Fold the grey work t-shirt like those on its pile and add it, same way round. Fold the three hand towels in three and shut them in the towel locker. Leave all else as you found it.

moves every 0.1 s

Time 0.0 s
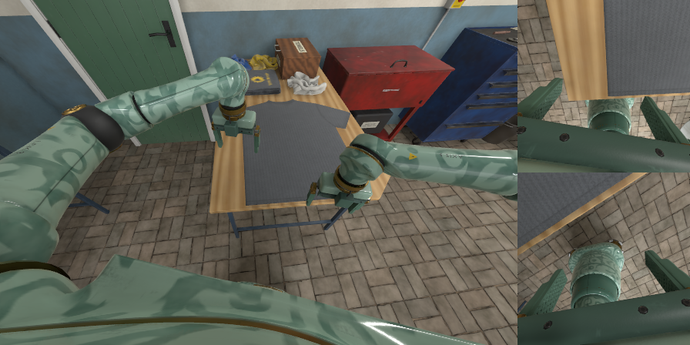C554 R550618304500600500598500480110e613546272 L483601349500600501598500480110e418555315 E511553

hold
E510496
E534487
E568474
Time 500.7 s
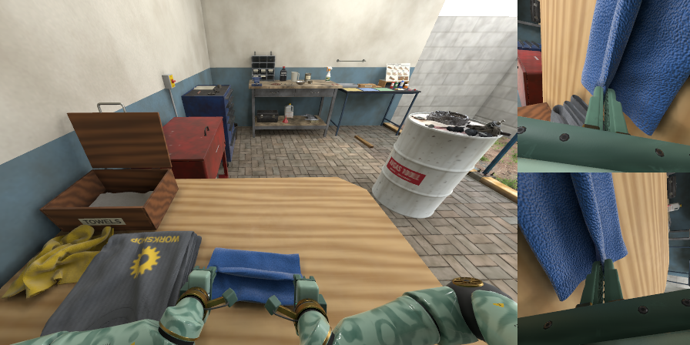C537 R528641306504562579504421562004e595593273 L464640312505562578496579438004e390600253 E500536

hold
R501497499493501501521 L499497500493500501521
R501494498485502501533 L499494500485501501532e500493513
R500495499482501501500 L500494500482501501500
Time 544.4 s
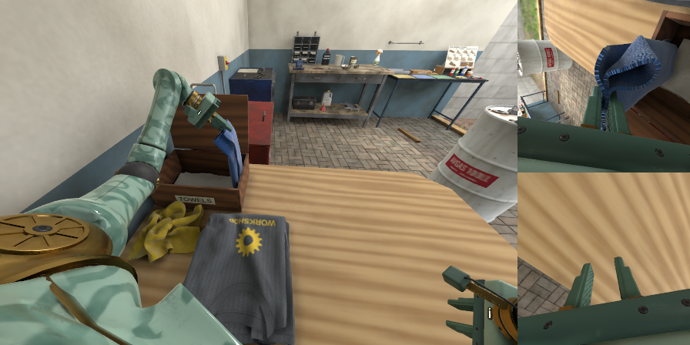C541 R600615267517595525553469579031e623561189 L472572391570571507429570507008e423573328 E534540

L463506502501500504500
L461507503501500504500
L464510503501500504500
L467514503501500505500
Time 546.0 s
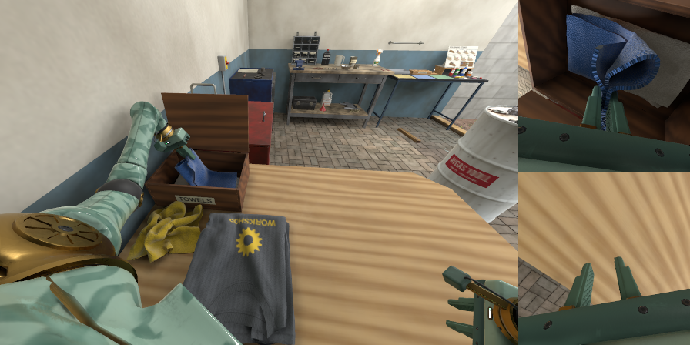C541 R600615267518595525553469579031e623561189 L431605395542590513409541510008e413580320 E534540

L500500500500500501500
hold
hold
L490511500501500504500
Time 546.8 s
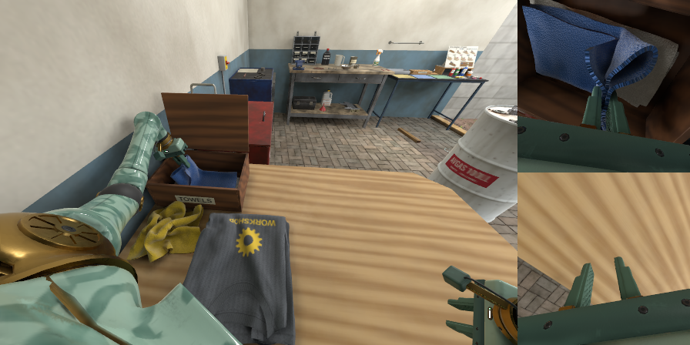C541 R600615267517595525553469579031e623561189 L421617396529595514404528509008e413582318 E534540

L483521501501500508500
L485518501501500508500
L487515501501500507500
L492509500501500505500
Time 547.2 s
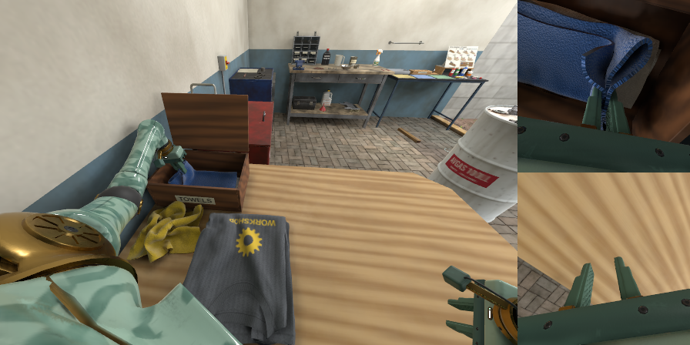C541 R600615267518595525553469579031e623561189 L415625396520597515402518510008e413583317 E534540

hold
hold
hold
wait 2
L500499501
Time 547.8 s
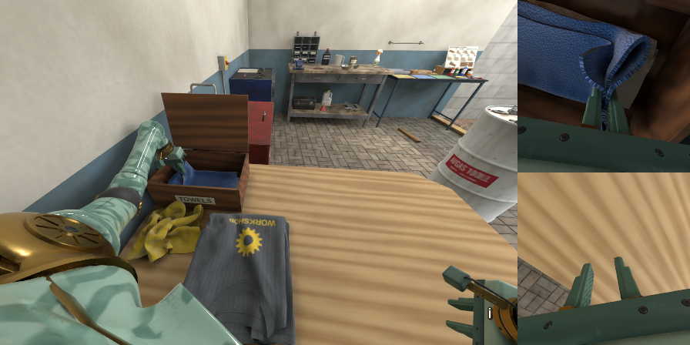C541 R600615267518595525553469579031e623561189 L415625396519597516402517510008e413583317 E534540

hold
hold
hold
L500500500500500500517
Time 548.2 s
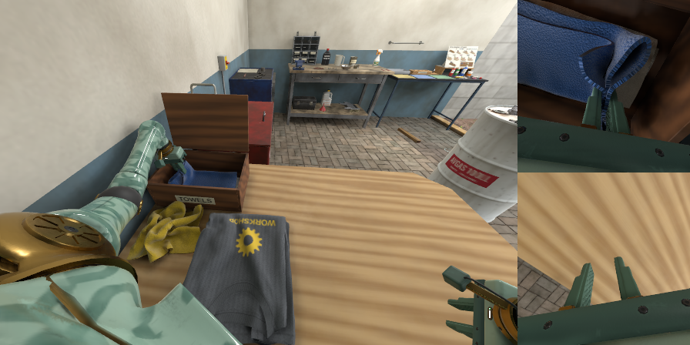C541 R600615267518595525553469579031e623561189 L415625397519597516402517510014e413583317 E534540

L499500500500500500540
L497498500500500501525
L496496500500500502512
L497488500500500502500
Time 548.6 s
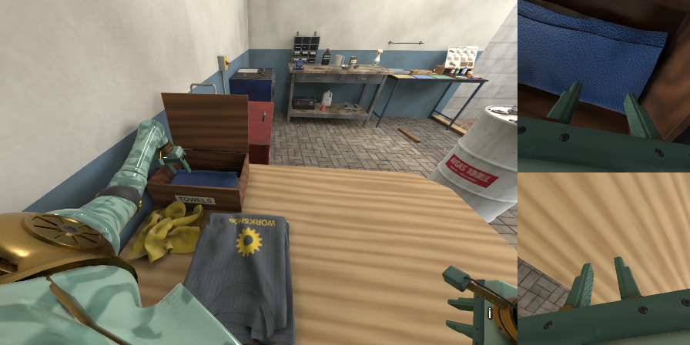C541 R600615267518595525553469579031e623561189 L414624397517597516402515510060e413583317 E534540

L498479499500500502500e500496503
L501467499e501494505
L507458499500500501495
L514456499
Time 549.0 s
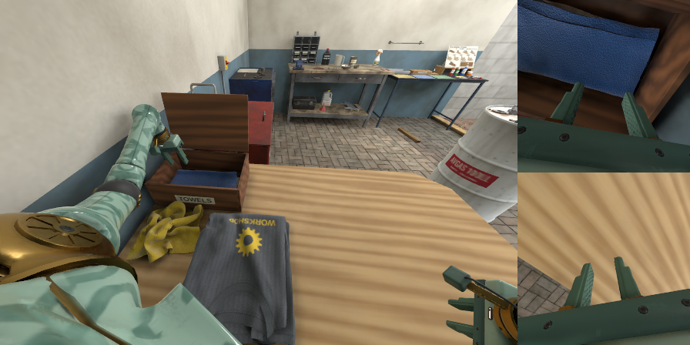C541 R600615267518595525553469579031e623561189 L416609397515598516401513510055e412580319 E534540

L519460498
L513476498
hold
hold
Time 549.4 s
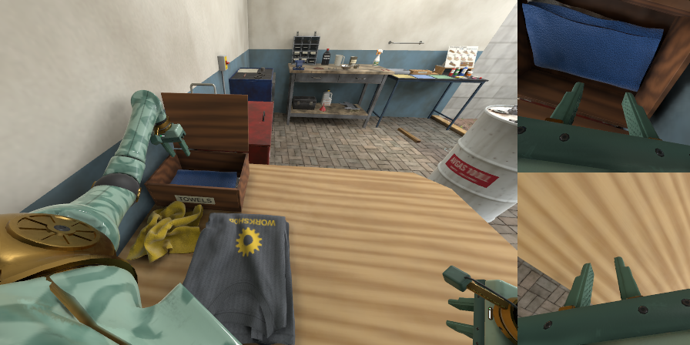C541 R600615267518595525553469579031e623561189 L420601396515598516401513510055e412576321 E534540

hold
hold
hold
L500499500 B500498502
B500491507
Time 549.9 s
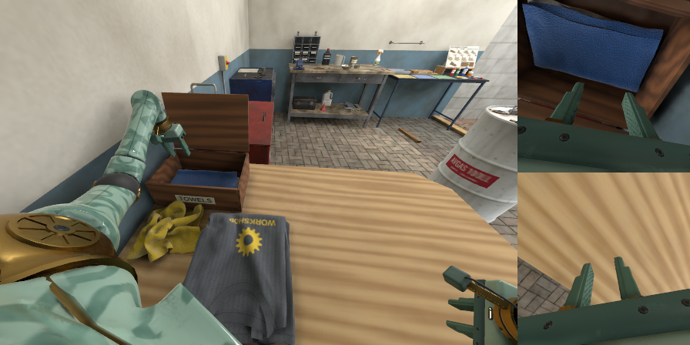C541 R600615267518595525553469579031e623561189 L420601396515598516401514510055e413576321 E534540

B501482516
B502472525
B503463532
B503455539
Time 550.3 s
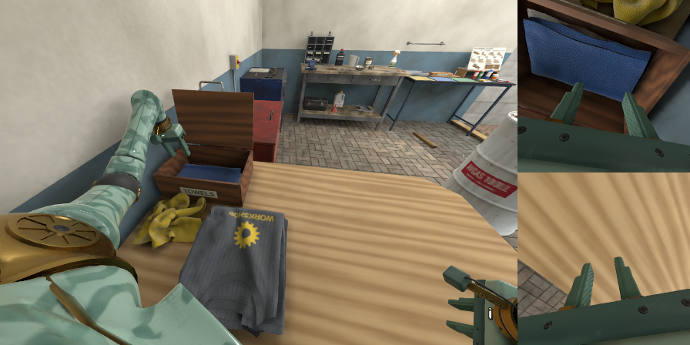C541 R600615267518595525553469579031e621561188 L420601396515598516401514510055e412576323 E534540

B503448545
B504443550
B505439553
B505437554
